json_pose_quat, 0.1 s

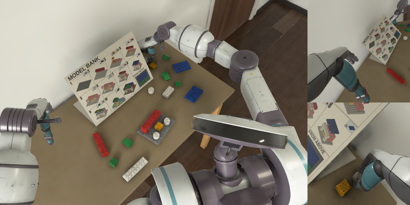R 988 51 24, 0 0 -100, 55 84 0, 12, tips 22 35 153, 23 81 155, 9 54 83. L 498 552 332, 0 1 -100, -100 0 0, 119, tips 22 14 152, 30 -130 154, 6 -130 154. Base. Camera -93 308 1240, 53 -15 -84, -28 -96 0
{"right": {"position": [0.988, 0.051, 0.024], "rotation": [0.002, -0.285, -0.958, 0.000], "gripper": 0.012, "thumb": [0.022, 0.035, 0.153], "index": [0.023, 0.081, 0.155], "middle": [0.009, 0.054, 0.083]}, "left": {"position": [0.498, 0.552, 0.332], "rotation": [0.002, -0.707, 0.707, 0.002], "gripper": 0.119, "thumb": [0.022, 0.014, 0.152], "index": [0.030, -0.130, 0.154], "middle": [0.006, -0.130, 0.154]}, "base": [0.000, 0.000, 0.000]}

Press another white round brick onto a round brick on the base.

{"right": {"gripper": 0.000, "thumb": [0.024, 0.056, 0.147], "index": [0.026, 0.060, 0.149], "middle": [0.009, 0.054, 0.080]}}
